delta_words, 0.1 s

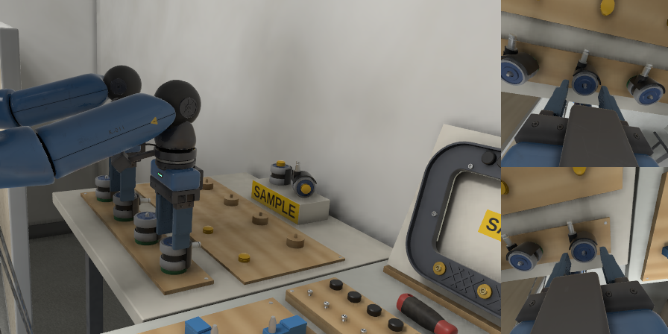R -108 348 802, 0 100 0, 53 0 -85, 57. L -248 351 1022, 0 100 0, 53 0 -85, 58. Base. Camera 417, 2 27 96, 100 -7 0

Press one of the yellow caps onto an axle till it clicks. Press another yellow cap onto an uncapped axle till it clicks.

R right 32 up 18 away 15 close 19 L right 25 up 13 away 13 tipaway 0 close 23 B500500500
